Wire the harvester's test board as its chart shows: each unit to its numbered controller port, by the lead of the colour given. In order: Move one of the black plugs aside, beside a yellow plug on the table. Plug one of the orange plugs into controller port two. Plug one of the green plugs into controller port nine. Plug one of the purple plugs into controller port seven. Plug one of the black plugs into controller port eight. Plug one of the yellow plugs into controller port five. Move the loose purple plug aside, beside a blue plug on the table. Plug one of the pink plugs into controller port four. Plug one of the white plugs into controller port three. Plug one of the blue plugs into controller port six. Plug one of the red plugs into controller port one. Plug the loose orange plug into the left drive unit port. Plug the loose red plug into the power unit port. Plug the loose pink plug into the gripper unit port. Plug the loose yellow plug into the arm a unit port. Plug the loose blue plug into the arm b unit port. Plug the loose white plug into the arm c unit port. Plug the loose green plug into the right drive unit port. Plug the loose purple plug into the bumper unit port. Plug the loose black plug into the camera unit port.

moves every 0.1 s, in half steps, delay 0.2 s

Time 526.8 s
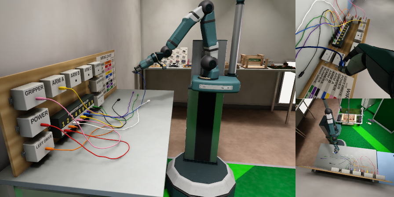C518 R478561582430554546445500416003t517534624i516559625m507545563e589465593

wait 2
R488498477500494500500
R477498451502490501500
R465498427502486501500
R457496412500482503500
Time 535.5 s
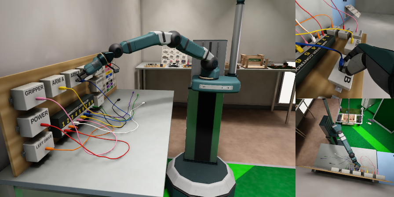C518 R412556500422559521474500403002t515534624i517557625m507545563e535510559

R502500501
R506502500500498503500i503483493
R514506493504494514500
R520508489506488524500
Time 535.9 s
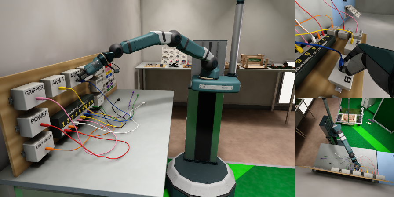C518 R413556500422559521474500403002t515534624i516558625m507545563e536509559

R518504492504492520500
hold
hold
hold
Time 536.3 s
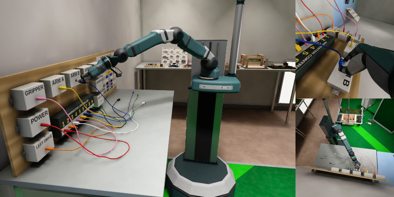C518 R415556498414548518480500402003t515534624i516558625m507545563e539505559

hold
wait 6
R494496500
R490494502500502497500
R489496504
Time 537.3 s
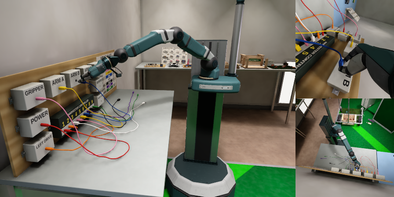C518 R415556498414548518480500402003t515534624i516558625m507545563e538505559

R489498501
R492500501
R494502500
R497500497
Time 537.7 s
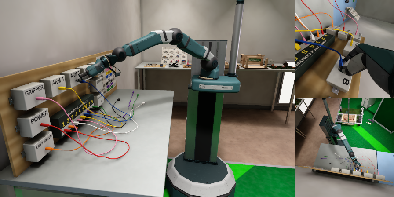C518 R413556499415549518479500402003t515534624i516558625m507545563e537506559

R497502495
hold
R497502497
R496502499
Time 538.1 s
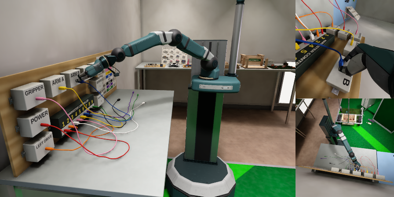C518 R412556498415549518479500402003t515533624i516558625m507545563e537508559

R496500502
hold
hold
hold
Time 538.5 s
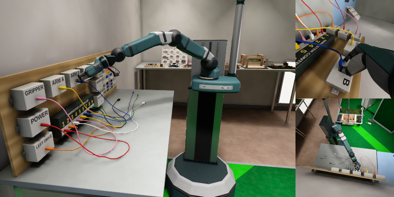C518 R412556498415549518479500402004t515533624i516558625m507545563e536508559

Rt503519493i503484494
R497502500498500499500
R496500499498502493500
R494498500496504486500
R492498501496506483500
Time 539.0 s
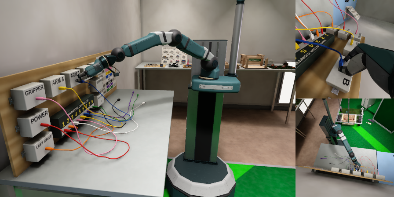C518 R412556498415549518479500402003t516533624i516558625m507545563e536508559

R493498502496506483500
R493500502498504490500
R495502503
R495502503
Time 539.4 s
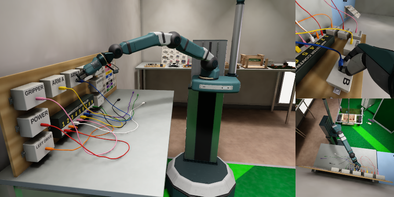C518 R412555499422559520475500403003t516533624i517558625m507545563e535511558

hold
R493502505
R492502503
hold
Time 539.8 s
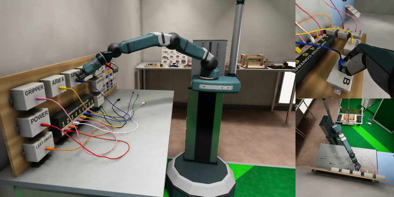C518 R411555499422560521474500403003t516534624i517559625m507545563e534512558

hold
hold
hold
hold
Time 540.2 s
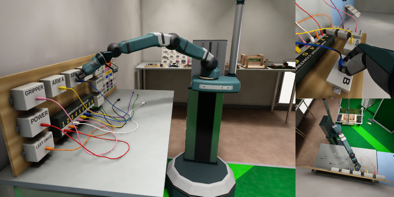C518 R411555499422560521474500403003t516534624i517558625m507545563e534513558

R497502500t501517494
R498500499t501513496i501488496
Rt500504499i500496499
R500500500t500499500i500501500
Rt500497500i500503500
Rt500497500i500504500
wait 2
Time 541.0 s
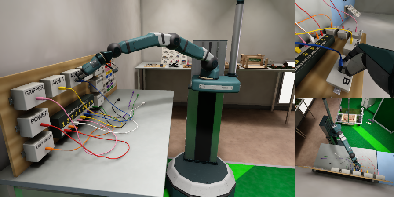C518 R411555499423560521474500403006t516531624i516560625m507545563e534513558

Rt500501499
R500502500i500502500
R514504499502496507500t500501500i500503500
R531506498504492514500
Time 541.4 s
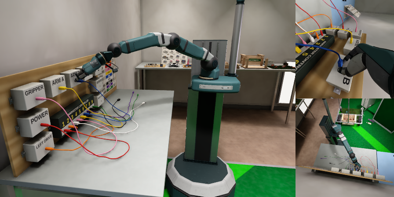C518 R411555499423560521474500403009t516529624i516562625m507545563e534513558

R541504498504492517500i500501500
R538506499503492515500m500499503
R523506498t499499500i499500500m500499507
Rm500498507
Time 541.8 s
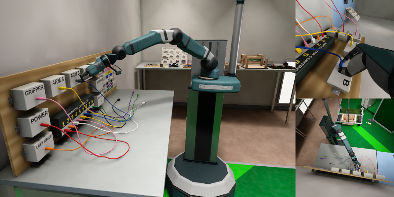C518 R416556498417553518479500402009t516530624i516564625m507545563e539504559

Rm500498505
Rt500504500i500496500m499500506
hold
Ri500496500
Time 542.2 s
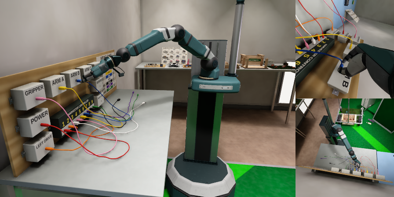C518 R419556498415549517480500402009t515529624i515565625m507543570e541501560

Rt499503500i500496500
Rt499503500i500496500
Ri500496500
Rt500503500i500495500
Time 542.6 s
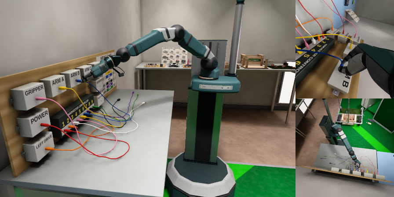C518 R419556498415550517480500402003t516534624i516560625m506544574e541502560

Rt500503500
Rt500504500i501495500
Rt500504500i501494499
Rt500503499i501495498m500500499
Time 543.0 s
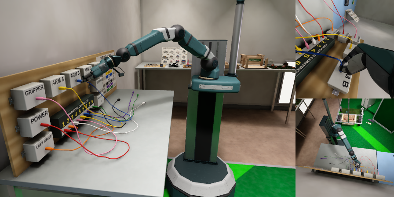C518 R419556498415550517480500402000t515536624i516556626m506544574e541502560

Rt501509497i502490496m501500497
Rt502515495i503484494
Rt501510497i502489497m500500497
Rt500508498i500491498m500500497
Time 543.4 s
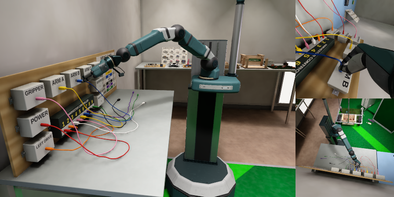C518 R419556498415550517480500402000t515538624i517554625m506544573e541501560

R496500502m500500497
R490500502t500509497i500491496m500500497
R485500505t501512496i502489496m500500497
R481502507502502501500t501514496i502488496m500500497
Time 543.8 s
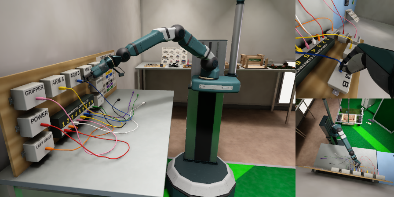C518 R419556498415550517480500402000t515537625i516552626m506544570e541502560

R477502514t501515495i502487495m500500497
R473502522500504500500t501517494i503485494m500500497
R472504523t501519493i503484493
R475506523499504502500m500501498
